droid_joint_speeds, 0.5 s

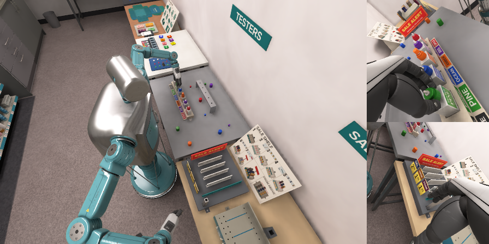R joints 124 116 -114 108 113 -81 -67, 280 -484 188, 0 0 -100, 51 86 0, 96, tips 15 -12 123, 21 106 124, 4 106 125. L joints 101 109 -117 88 129 -68 -99, 247 554 99, 0 0 -100, -48 88 0, 19, tips 15 -29 124, 24 -63 126, 6 -63 125. Torso joints 342. Base. Camera 355 -535 1114, -4 56 -83, 100 4 -2

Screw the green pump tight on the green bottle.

[0.00, 0.00, 0.00, 0.00, 0.00, 0.00, 0.00, 0.00, 0.000, 0.000, 0.000, 0.000, 0.000, 0.000, 0.000, 0.000, 0.000, -0.10, -0.57, -0.01, -0.31, -0.29, -0.78, -1.34, 0.95, 0.000, 0.000, 0.000, 0.000, 0.000, 0.000, 0.000, 0.000, 0.000, 0.000, 0.000, 0.000, 0.000]
